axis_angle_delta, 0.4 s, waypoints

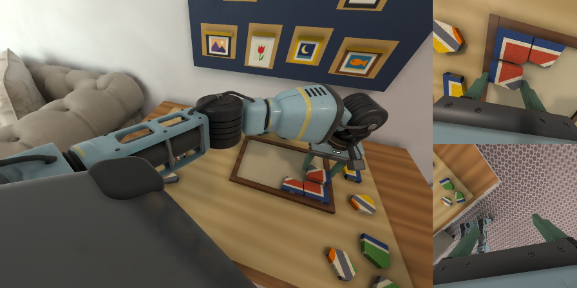R 376 -446 333, 0 0 -100, 0 -100 0, 110. L 634 28 56, 1 -1 -100, -38 93 -1, 66. Base. Head 43 46. Camera 196 55 477, 51 48 -71, 68 -73 0

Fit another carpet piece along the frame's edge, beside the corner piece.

left position: 0.1 0.1 -1.2; rotation: -0.48 -0.15 0.86 0.1; gripper: 6.4
base: 0.0 0.0 0.0
head: -0.2 0.0
